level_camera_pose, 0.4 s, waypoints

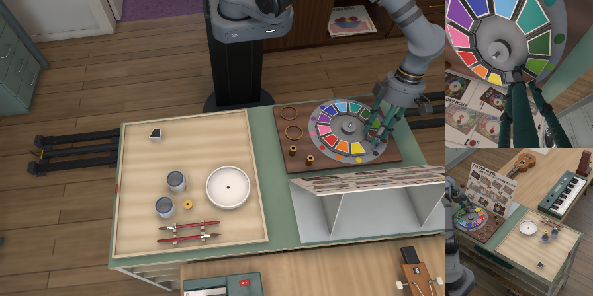R 420 830 505, -15 94 -29, 40 33 86, 44. Base. Camera 880, -6 87 50, 100 7 0
R605708376485594471540533586044 B500500500

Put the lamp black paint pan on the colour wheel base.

R605708376485595471540533586055
